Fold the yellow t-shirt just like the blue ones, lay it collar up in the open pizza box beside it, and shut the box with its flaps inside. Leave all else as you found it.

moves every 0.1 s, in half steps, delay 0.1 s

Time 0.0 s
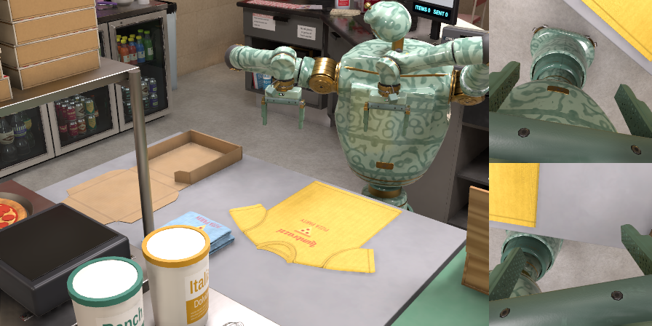C525 R530688711500600501404500529110e492646771 L610688695500600500405500531110e673613665

hold
B501501498
B505505492
B511510484
R502500498 L502500498 B516514477
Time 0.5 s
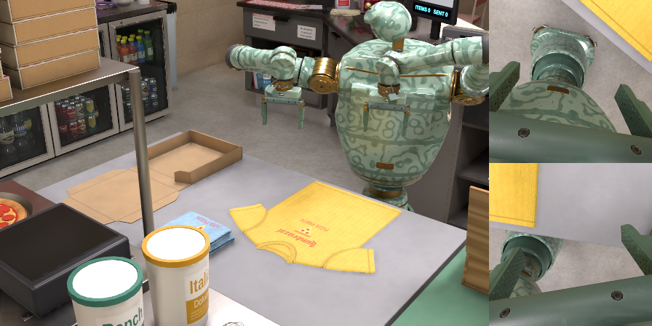C525 R530688711500600500405500531110e494646772 L610688693500600500406500533110e672613661

B520518471
B524521465
B526523461
B528525458
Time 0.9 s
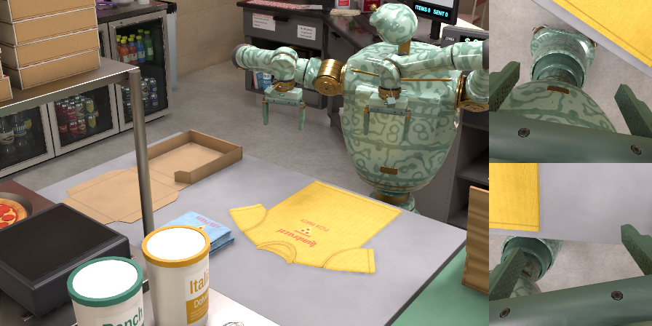C525 R530688709500600500409500541110e500646774 L608688683500600500409500542110e667613646

B529525458
B528525458
B526524461
B524521465
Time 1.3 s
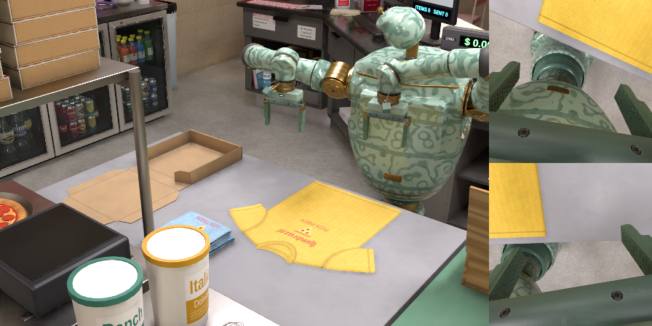C525 R531688707500600501414500552110e509646775 L605688672500600500415500553110e658613628

B521518470
B516514476
B511510484
B505505492
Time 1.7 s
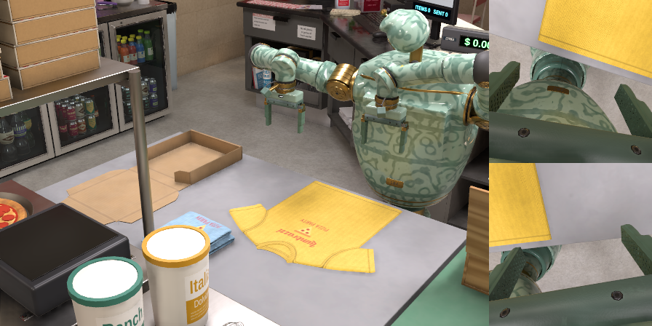C525 R531688706500600501418500558110e514646775 L602688665500600500419500559110e652613617

hold
hold
hold
hold
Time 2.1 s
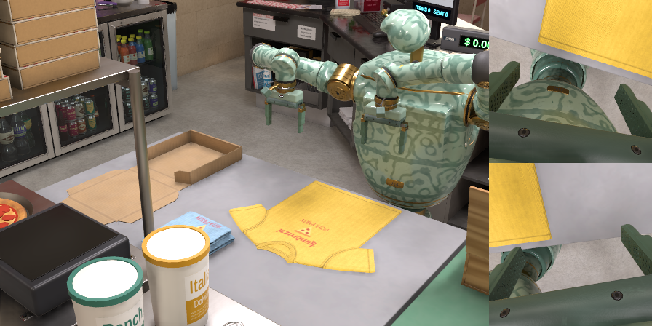C525 R531688706500600500419500558110e514646775 L602688665500600500419500559110e652613617

hold
hold
R500500498 L500500502500500500496
R497504486497500503500 L500508500502500500500
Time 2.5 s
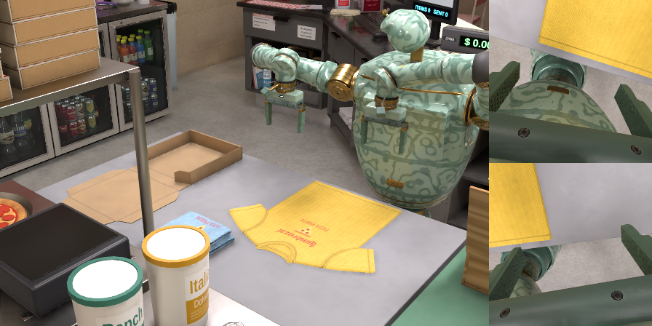C525 R531688706500600500419500558110e514646775 L602688665500600500419500559106e652613617

R494510473495500505500e493496485 L500518500503502497494
R491516459494498508500e488496474 L500524500503502497500
R489518449492498508500e486494466 L500530500503502497492
R487520441488498509500 L500534500505502495500
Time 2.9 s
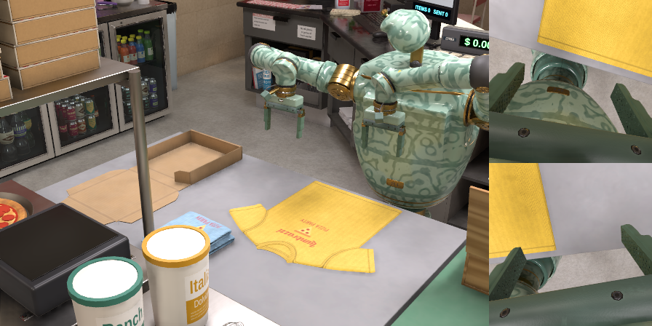C525 R529691698496600496418499557110e512645770 L602693665502600502420500560092e650616615

R486522436486498511500 L500538502507502494490
R484526428484498512500 L500542502507502494500
R483528422485498514500 L500546500507502494491
R480528420485498514500 L500546500507502494500
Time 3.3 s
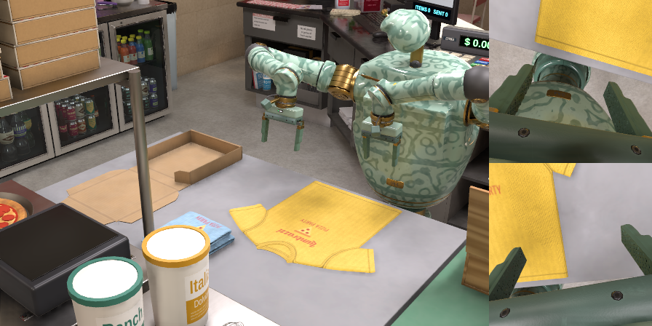C525 R526697683488598486418498557110e510642759 L602702666507599507421501562073e646623612

R482526420485498514500 L500546500507502496490
R482526420483498514500 L500548502507504496500
R483526422483498514500 L500546502507504494492
R482526428485498514500 L500542500507502494500
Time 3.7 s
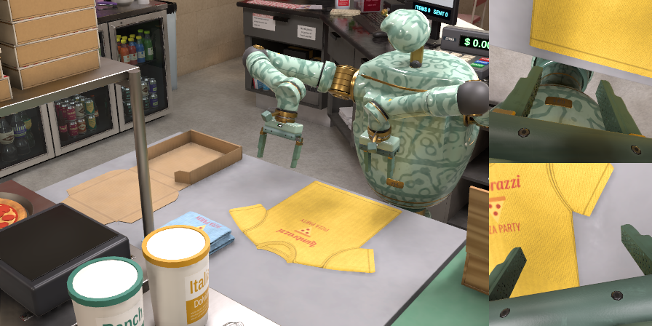C525 R522703666479595476417496556110e508642747 L602712666511599512423501563055e642632610

R483524432487498513500 L500540500507502494494
R486520438486498511500 L500536500505502497500
R488516445488498509500 L500532502505502497496
R490514457490498508500e501502467 L500524502
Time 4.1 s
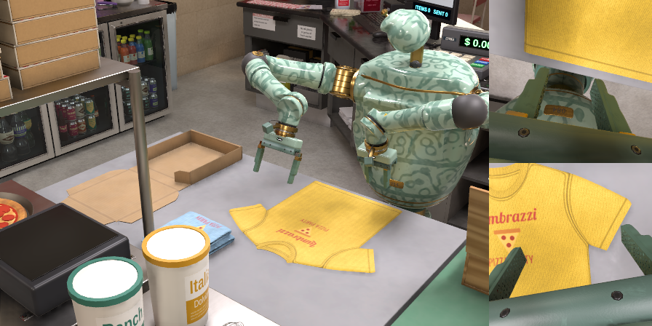C525 R519708653472590468417494555110e507645737 L601720666515597517424500565045e640639608

R492510465494498508500 L500520502503502497500
R496504480495500505500
R499500494 L500504500
hold
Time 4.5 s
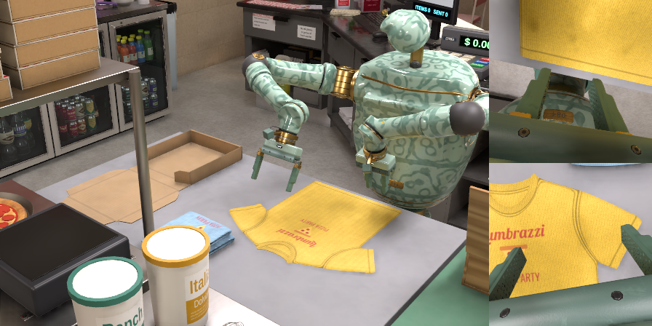C525 R518710648469588464417493555110e508645733 L601723666516597519424500565045e639642608

hold
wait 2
L502498502
L502496502
hold
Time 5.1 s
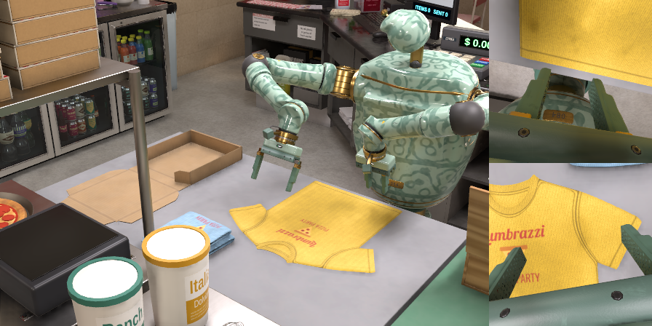C525 R518710648469588464417493555110e508645733 L601723666516597518424500565045e639642608

hold
hold
R503500495502496502500
R506500490505490503495 L500502500
R510500481510480506500 L500504500
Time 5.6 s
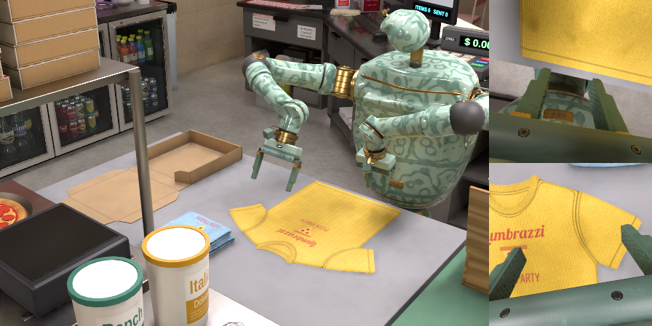C525 R518710647469588465416492553108e508644731 L601723666516597518424500565045e639642608

R512502473512474508496 L502506502
R513502468512470510500 L502506502
R515502468512468510496 L502506502
R516504470515466511500 L500504502
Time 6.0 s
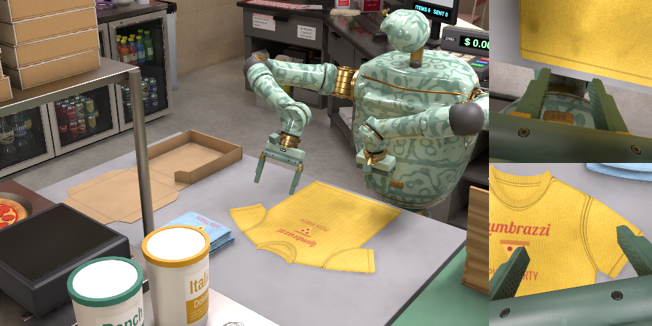C525 R521710641471590466408483535097e509644724 L601724666516597518424500565045e639643608

R514504470515466511496 L500504502
R514504470512466510500 L500506500
R514504470512466510496 L502506500
R514506470512466510500 L502506502
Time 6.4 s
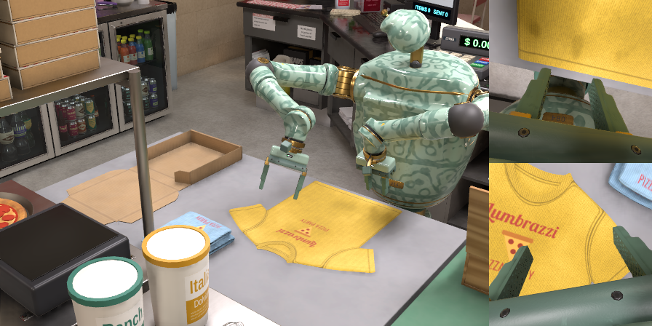C525 R524712635473591468404474508089e511645716 L601725666516597518424500565045e639644608

R514506470512468510497 L502506502
R512506473512468510500 L500506502
R512506473512466510496 L500506502
R512506473510466508500 L500506502
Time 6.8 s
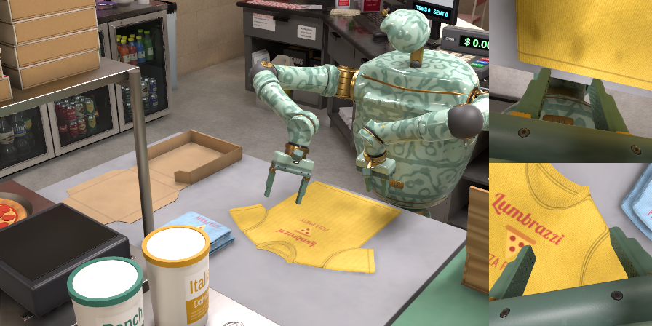C525 R526713628474592470407468482082e514646709 L602727666516597519424500565045e638645608

R512506473510466508497 L502504502
R511506475512466510500 L502504502
R511506475512466510496 L502506502
R511506475510466510500 L500506502
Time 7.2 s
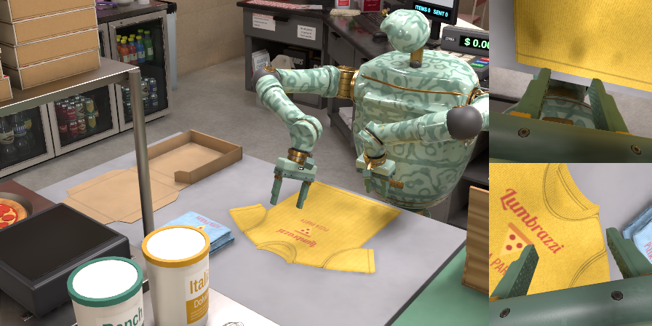C525 R529715623476593472417465456075e517648703 L602728666516597518424500565045e638645608

R509508475510466508497 L500504500
R509508475510466508500 L500504500
R509508475512466508497 L502506502
R509506477512466508500 L502506502
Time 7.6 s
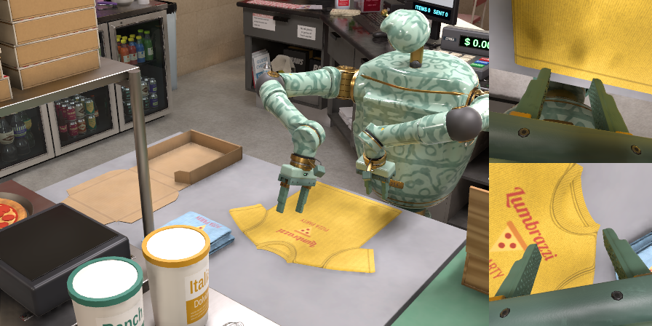C525 R531717617477594473434465434069e519651698 L602729666516597518424500565045e638646608

R509506477510466508497 L500506502
R509508477510466508500 L500506502
R509508477510464508497 L502506502
R507508478510464508500 L502504502
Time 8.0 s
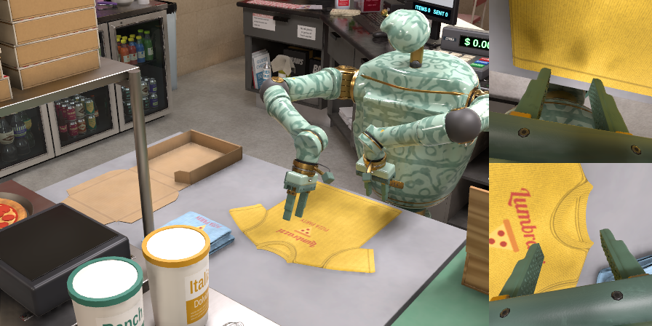C525 R532718612479594475455468417063e523654693 L602731667516597518424500565045e637647608

R506508480510466508497 L500504502
R506508480510466508500 L500504502
R508508480510464508497e516510482 L502504502
R508510480508464508500e516508482 L502504500
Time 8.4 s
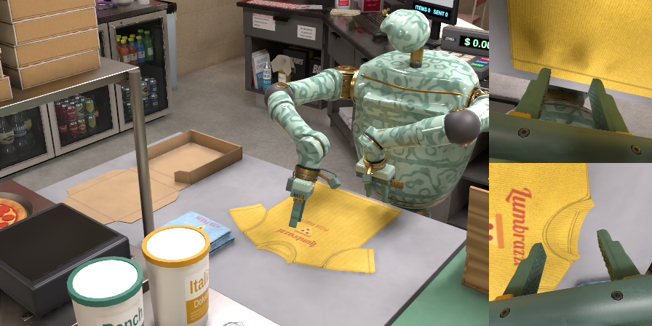C525 R534721607480595477480473406057e526657689 L602732667516597519424500565045e637648608

R506508480508466508497 L500504500e503510495
R506510482510466506500 L500504502
R506510482510464506497 L500504502
R506510480510464506500 L502504502
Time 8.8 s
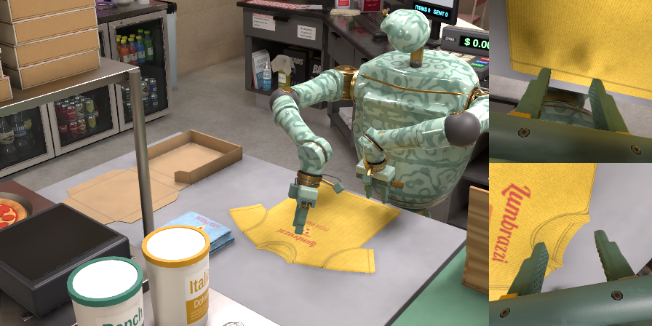C525 R535723603481596478507479402051e530659685 L602733667516597519424500565045e637650607

R506512480508466506500 L502504502
R506514482508466506500 L502504502
R504512483508464506495 L500506502
R504514483508464508500 L500506502
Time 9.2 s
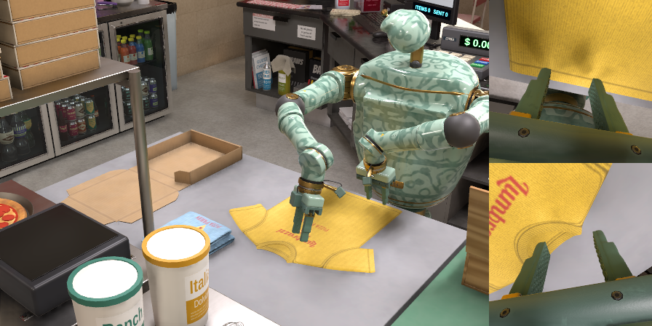C525 R536726599482596479533486407046e534663681 L602734667516597519424500565045e637650607

R506516482508464508500 L500506502
R507520484508464506500 L500508502
R505524485508466506500 L502510502
R505528485508466506500 L502512502
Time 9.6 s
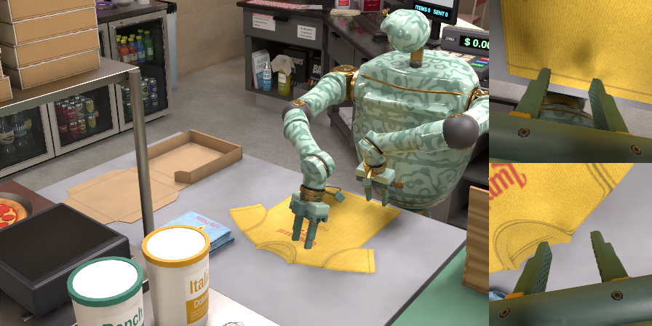C525 R537730595483597480558493418046e540667677 L602736667516597519424500565045e636652608

R505534487506468507500 L502514502
R504534491503476505500 L500514500
R503532495503482503500 L500512502
R502522498500488502500 L500508502
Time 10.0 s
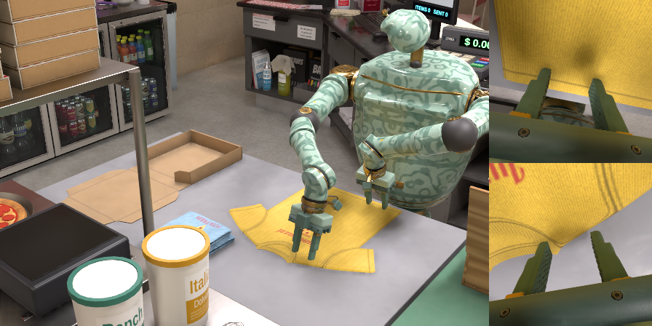C525 R538737593483597481573499432046e545672675 L602739667516597519424500565045e636654608

R502514500500494502500 L502506502
hold
R500502500500500500497
hold
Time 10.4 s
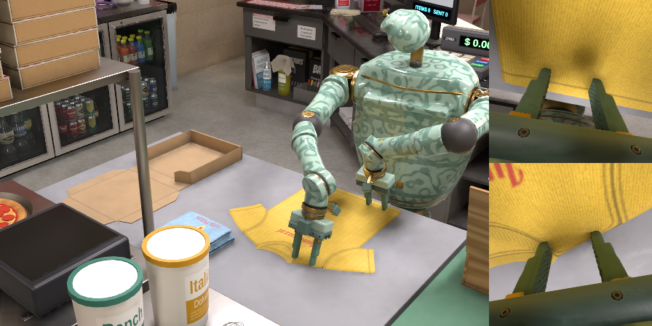C525 R538740592483597480576500435046e546673674 L602739667516597519424500565045e636654608

R500500500
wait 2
R500504502
R503508503
R503508503500500500503
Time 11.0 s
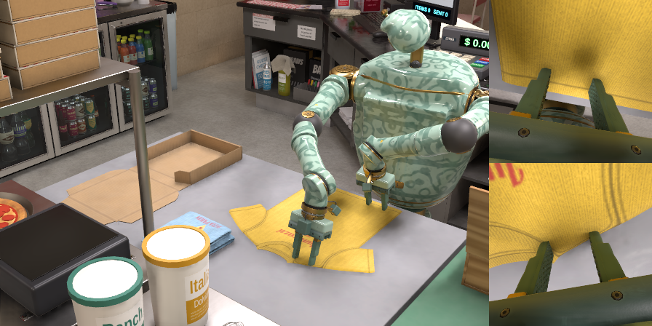C525 R538740592483597480576500435043e545674675 L602739667516597518424500565045e636654608

hold
R500508502502500500492 L500506500500500500490
R500508502502500500490 L500506500500500500490
hold
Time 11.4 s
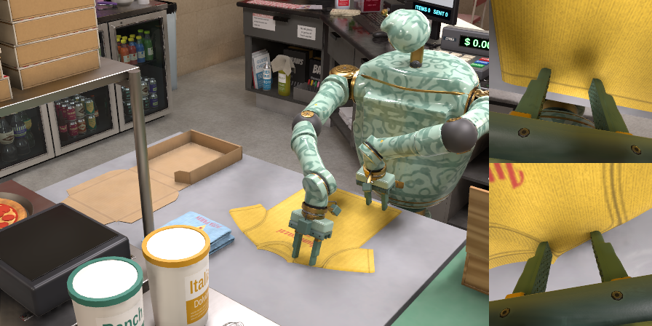C525 R539740592483597480576500435036e545674675 L602739667515597518424500565035e636654608

R500508500500500500503 L502506502500500498504
R500508502500500500495 L502506502500500498497
R500508502
hold
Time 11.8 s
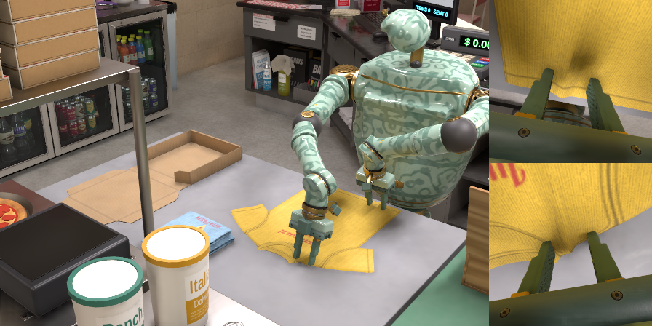C525 R539740593483596480576500435031e545674675 L602739667516597518424500565033e636654608

L502506500
R500508500502500500493 L502506500500500500492
hold
hold
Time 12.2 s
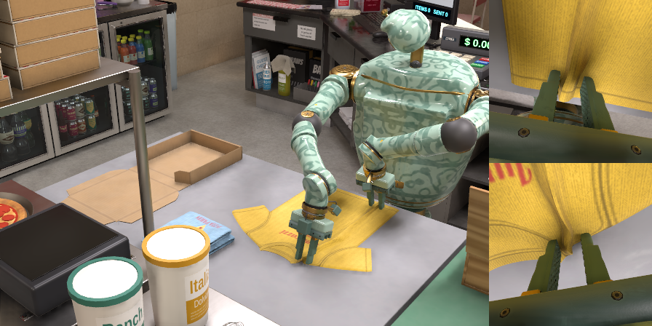C525 R539740592483597480576500435024e546674674 L602739667515597518424500565025e636654608

hold
R500508502500500500495 L502506500500500498494
hold
hold
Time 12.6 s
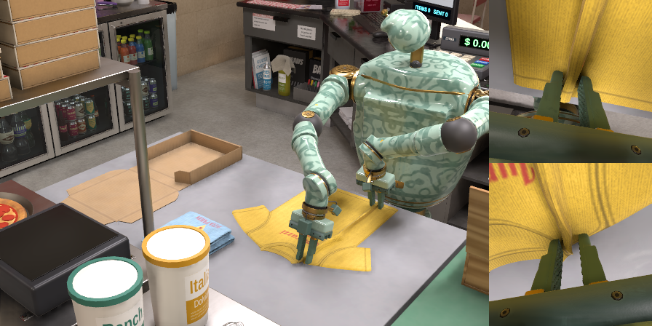C525 R539740593483597480576500435019e545674675 L603739667516597518424500565019e636654608

hold
R500508500500502500493 L502506500502500500494
hold
hold
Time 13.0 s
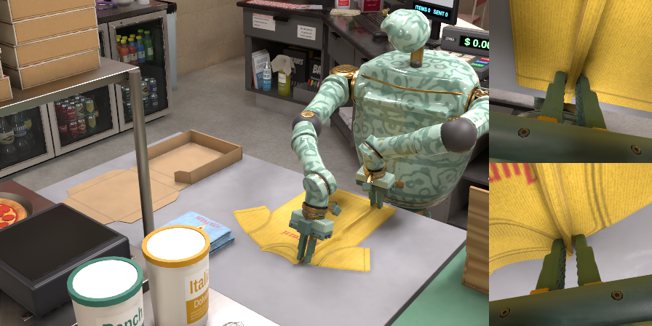C525 R539740593483596480576500435013e545674675 L603739667515597519424500565014e636654608

hold
R500508500500500500495 L500506500500500498494
hold
L502506500500500500503
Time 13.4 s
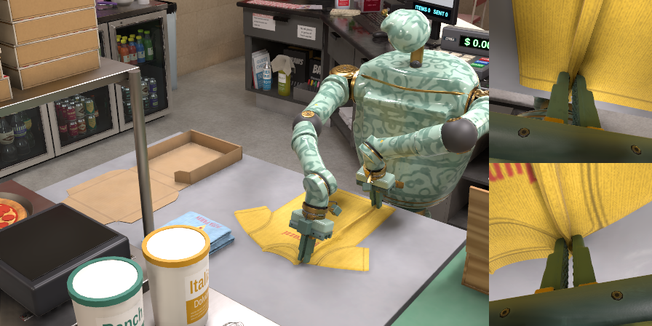C525 R539740592483596480576500435007e545674675 L602739667516597518424500565006e636654608

hold
R500508502502500500495 L502506500500500500495
L500506500
R500508500
